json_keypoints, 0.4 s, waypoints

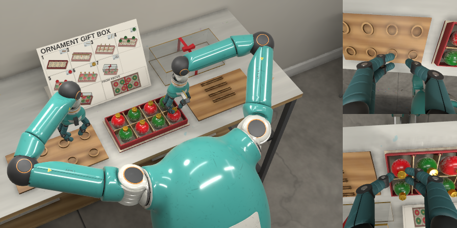R 412 -113 88, 0 2 -100, 0 100 2, 23, tips 0 -21 146, 12 19 146, -12 19 146. L 430 301 132, 1 4 -100, 0 -100 -4, 23, tips 0 21 145, 12 -19 146, -12 -19 147. Base. Camera -585 524 1543, 53 -33 -79, -47 -88 5
{"right": {"points": [411.9, -115.6, 207.6, 412.0, -134.0, 87.2, 412.0, -91.5, 88.2], "thumb": [0.0, -20.6, 145.5], "index": [11.5, 19.1, 146.2], "middle": [-11.5, 19.0, 146.1]}, "left": {"points": [429.6, 296.1, 252.0, 430.3, 279.3, 131.3, 430.4, 321.8, 132.9], "thumb": [0.0, 20.6, 145.4], "index": [11.5, -19.1, 146.4], "middle": [-11.5, -19.0, 146.5]}, "base": [0.0, 0.0, 0.000]}

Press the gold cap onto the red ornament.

{"right": {"points": [411.0, -129.0, 216.0, 411.2, -147.8, 95.5, 411.2, -104.3, 96.6], "thumb": [0.0, -20.8, 145.5], "index": [11.5, 19.5, 146.1], "middle": [-11.5, 20.1, 146.1]}, "left": {"points": [429.4, 296.0, 252.3, 430.2, 279.3, 131.6, 430.2, 321.7, 133.2], "thumb": [0.0, 20.7, 145.4], "index": [11.5, -18.9, 146.4], "middle": [-11.5, -19.4, 146.5]}, "base": [-0.1, 0.1, 0.000]}
